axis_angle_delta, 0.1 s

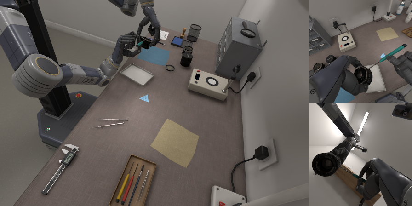R 493 12 228, 88 38 28, -40 29 87, 0, tips 17 36 107, 19 54 108, 7 46 63, -10 43 56, -22 42 51. L 476 108 187, -23 -35 -91, -97 1 24, 55, tips 15 -14 125, 23 -83 125, 6 -84 125, -10 -43 55, -22 -42 51. Camera 685 -605 596, -8 65 -75, 94 30 16

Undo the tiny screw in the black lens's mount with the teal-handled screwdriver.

right position: 0.0 -0.1 0.1; rotation: 0.05 0.13 -0.99 0.2; gripper: 0.1; thumb: 0.1 0.9 -0.5; index: 0.2 -0.9 -0.7; middle: 0.0 0.0 0.0; ring: 0.0 0.0 0.0; little: 0.0 0.0 0.0
left position: 0.0 0.0 0.1; gripper: 4.0; thumb: 0.4 -4.1 -1.3; index: -0.2 2.3 -0.4; middle: -0.1 2.2 -0.5; ring: 0.0 0.0 0.0; little: 0.0 0.0 0.0
